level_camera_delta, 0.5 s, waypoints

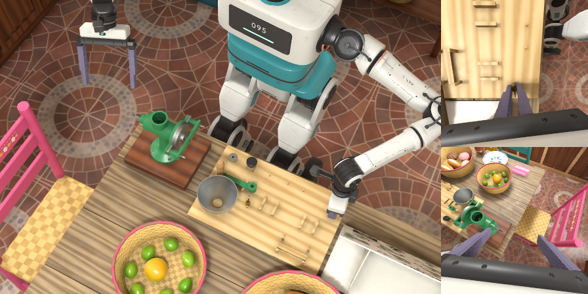R -327 1385 992, -2 87 -50, -99 5 13, 128. L 324 1641 698, 0 100 0, 32 0 95, 14. Base. Camera 1664, -1 87 49, 100 1 0

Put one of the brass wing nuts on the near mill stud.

R500500500499500500500 L494480504500500500486 B500500500
